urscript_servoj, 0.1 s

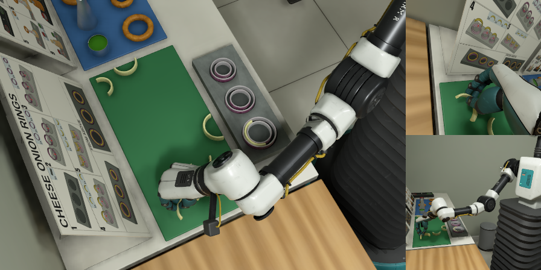R joints 41 -8 51 -39 -73 64, 631 -235 863, 1 0 -100, 59 -81 0, 0, tips 15 39 124, 24 54 125, 7 53 125, -9 40 59, -21 39 53. Torso joints 388. Base. Camera 863 93 2065, -28 -31 -91, -75 66 1
servoj([0.7159, -0.1378, 0.8942, -0.6751, -1.2703, 1.1096])
rq_move(255)
set_thumb([0.015, 0.039, 0.124])
set_index([0.024, 0.054, 0.125])
set_middle([0.007, 0.053, 0.125])
set_ring([-0.009, 0.040, 0.059])
set_little([-0.021, 0.039, 0.053])
set_torso([0.388])
set_base([0.000, 0.000, 0.0000])

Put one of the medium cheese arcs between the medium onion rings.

servoj([0.5666, -0.1137, 1.2095, -0.5817, -1.3216, 0.8562])
set_thumb([0.016, 0.051, 0.121])
set_index([0.023, 0.049, 0.123])
set_middle([0.006, 0.048, 0.122])
set_ring([-0.010, 0.041, 0.058])
set_little([-0.021, 0.040, 0.053])
set_base([0.000, 0.000, 0.0001])
